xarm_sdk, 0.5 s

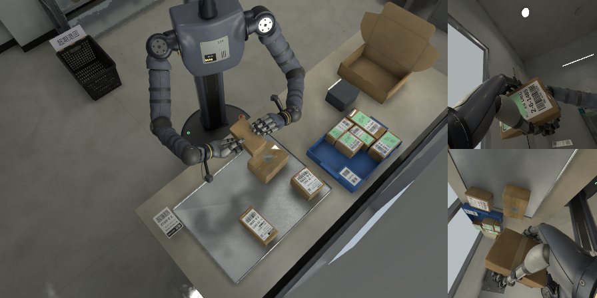R 544 -25 287, -8 99 15, -25 12 -96, 93, tips 15 -10 124, 21 98 126, 5 98 126, -12 98 122, -28 100 104. L 515 33 307, 24 -95 -19, -26 13 -96, 93, tips 15 9 123, 21 -99 125, 4 -98 125, -13 -98 121, -28 -97 106. Base. Camera 1145 -237 1426, -46 11 -88, 30 95 -4
right.set_servo_cartesian([544.4, -24.6, 287.0, -81.3, 13.9, 6.5])
right.set_gripper_position(825)
right.move_thumb(15.4, -10.3, 123.6)
right.move_index(21.4, 97.7, 125.8)
right.move_middle(4.7, 98.0, 126.2)
right.move_ring(-12.0, 97.8, 121.7)
right.move_little(-27.6, 100.4, 104.5)
left.set_servo_cartesian([514.9, 32.7, 307.0, -101.5, -12.7, -163.2])
left.set_gripper_position(821)
left.move_thumb(14.9, 8.9, 123.4)
left.move_index(21.3, -99.0, 125.2)
left.move_middle(4.3, -98.5, 125.2)
left.move_ring(-12.6, -98.1, 121.2)
left.move_little(-27.9, -96.7, 106.1)
base.move(0.0, 0.0, 0.0)

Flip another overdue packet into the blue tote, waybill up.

right.set_servo_cartesian([544.1, -24.9, 287.8, -81.2, 13.8, 6.5])
right.set_gripper_position(691)
right.move_thumb(14.2, 12.9, 127.6)
right.move_index(21.3, 80.4, 127.8)
right.move_middle(4.4, 91.1, 126.5)
right.move_ring(-12.2, 92.5, 122.4)
right.move_little(-28.6, 104.2, 101.9)
left.set_servo_cartesian([514.7, 32.7, 306.8, -101.6, -12.7, -163.1])
left.set_gripper_position(668)
left.move_thumb(15.9, -17.3, 126.6)
left.move_index(20.5, -84.5, 127.2)
left.move_middle(4.3, -89.4, 125.5)
left.move_ring(-12.6, -94.5, 121.7)
left.move_little(-28.0, -95.3, 106.6)
